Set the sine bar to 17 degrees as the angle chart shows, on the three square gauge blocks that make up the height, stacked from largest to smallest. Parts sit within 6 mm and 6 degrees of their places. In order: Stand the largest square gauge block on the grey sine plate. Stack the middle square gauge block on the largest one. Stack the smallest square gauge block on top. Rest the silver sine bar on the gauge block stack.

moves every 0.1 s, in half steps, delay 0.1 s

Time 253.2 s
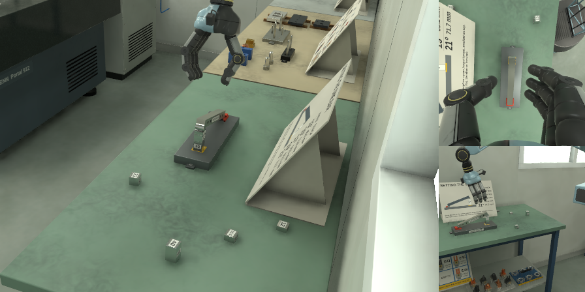C530 R505622549491596472405500531059t500458675i530540678m500540678r470540678e439501495

hold
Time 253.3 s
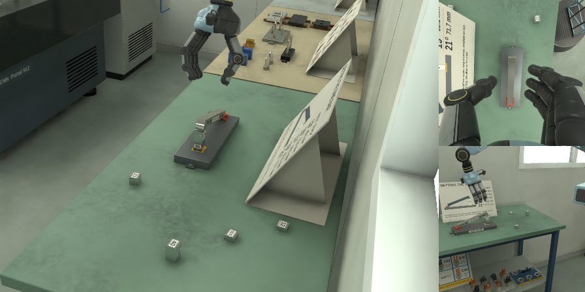C530 R505622549491596472405500531059t500458675i530540678m500540678r470540678e439501495

done
